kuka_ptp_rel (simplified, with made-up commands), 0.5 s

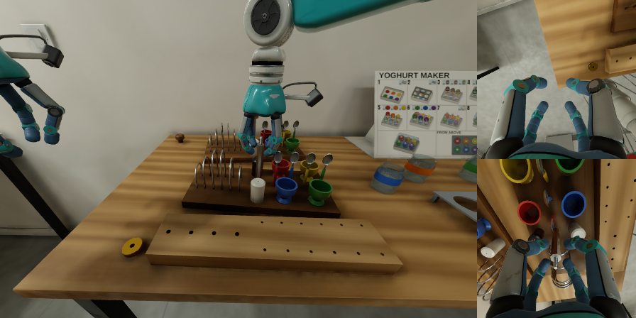R joints 89 27 -86 78 94 -77 -52, 492 -49 128, 0 1 -100, -50 87 0, 34, tips 0 -24 123, 24 0 123, 0 23 123, -24 0 123. L joints 91 81 -92 123 -82 74 -2, 384 311 190, 0 0 -100, 50 -87 0, 44, tips 0 28 123, 28 0 123, 0 -28 123, -29 0 123. Torso joints 448. Base. Head 0 30. Camera 167 0 285, 86 0 -50, 0 -100 0

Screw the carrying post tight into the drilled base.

R: PTP_REL {A1 -0.28, A2 -0.40, A3 0.70, A4 -0.53, A5 -0.26, A6 -0.99, A7 -61.29}
R: GRIP(31.5)
R: SET_thumb({thumb_x 0.0, thumb_y 1.6, thumb_z -0.1})
R: SET_index({index_x -3.1, index_y 0.0, index_z 1.0})
R: SET_middle({middle_x 0.0, middle_y -2.1, middle_z 1.0})
R: SET_ring({ring_x 3.1, ring_y 0.0, ring_z 1.0})
L: PTP_REL {A1 -0.05, A2 0.05, A3 -0.02, A4 -0.02, A5 -0.01, A6 -0.05, A7 -0.08}
L: GRIP(43.4)
